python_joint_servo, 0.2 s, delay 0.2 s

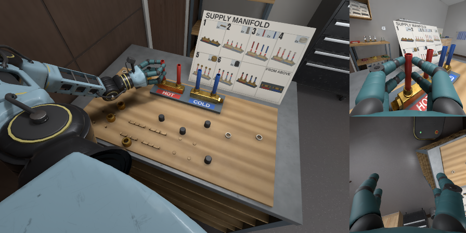R joints 149 54 -128 91 -59 102 120, 447 -320 360, 0 0 -100, 0 100 0, 112, tips 19 -66 131, 19 66 131, -19 66 131, -19 -66 131. L joints 78 99 -123 98 -113 -46 -77, 478 486 134, 97 -23 1, -23 -97 1, 10, tips 18 15 130, 19 -12 131, -19 -12 130, -19 15 130. Torso joints 729. Base. Head 44 53. Camera 106 52 561, 44 42 -80, 69 -72 0
right.servo_j([2.600, 0.940, -2.238, 1.595, -1.022, 1.785, 2.087])
right.gripper.move(0.112)
right.move_thumb(0.019, -0.066, 0.131)
right.move_index(0.019, 0.066, 0.131)
right.move_middle(-0.019, 0.066, 0.131)
right.move_ring(-0.019, -0.066, 0.131)
left.servo_j([1.360, 1.732, -2.140, 1.714, -1.978, -0.810, -1.343])
left.gripper.move(0.010)
left.move_thumb(0.018, 0.015, 0.130)
left.move_index(0.019, -0.012, 0.131)
left.move_middle(-0.019, -0.012, 0.130)
left.move_ring(-0.019, 0.015, 0.130)
torso.move(0.729)
base.move(0.000, 0.000, 0.000)
head.move(0.763, 0.922)

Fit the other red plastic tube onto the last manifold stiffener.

right.servo_j([2.602, 0.942, -2.238, 1.597, -1.022, 1.786, 2.088])
left.servo_j([1.343, 1.811, -2.110, 1.760, -2.042, -0.802, -1.303])
left.gripper.move(0.026)
left.move_thumb(0.018, 0.022, 0.131)
left.move_index(0.019, -0.023, 0.131)
left.move_middle(-0.019, -0.022, 0.131)
left.move_ring(-0.019, 0.022, 0.131)
